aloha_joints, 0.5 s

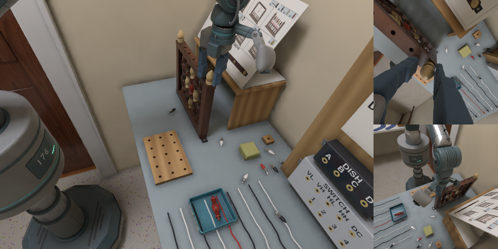R joints -10 50 59 0 71 143, 725 121 292, -1 -1 -100, 73 -68 0, 40. Torso joints 269. Camera 591 -421 690, 6 67 -74, 100 -6 4
[-0.174, 0.867, 1.034, -0.004, 1.245, 2.496, 0.44, 0.269]

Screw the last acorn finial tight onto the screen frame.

[-0.195, 0.886, 0.998, -0.003, 1.259, 1.474, 0.44, 0.269]
